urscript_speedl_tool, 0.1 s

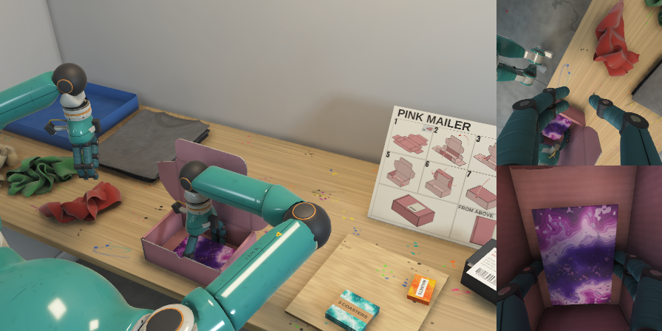R -144 935 972, 1 100 0, 52 0 86, 103, tips 0 -62 146, 12 58 147, -12 58 147. L -407 738 1072, 0 100 0, 1 0 100, 29, tips 0 23 145, 12 -23 147, -12 -23 147. Base. Camera 954, -2 57 82, 100 4 0

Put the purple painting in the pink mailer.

speedl(in_tool([0.000, 0.000, 0.000, 0.00, 0.00, 0.00]), a=5) # right
rq_move(52) # right
set_thumb([0.000, 0.021, 0.010]) # right
set_index([0.000, 0.000, 0.000]) # right
set_middle([0.000, 0.010, 0.000]) # right
speedl(in_tool([0.000, 0.000, 0.000, 0.00, 0.00, 0.00]), a=5) # left
rq_move(197) # left
set_thumb([0.000, 0.000, 0.000]) # left
set_index([0.000, 0.000, 0.000]) # left
set_middle([0.000, 0.000, 0.000]) # left
set_base([0.000, 0.000, 0.00])
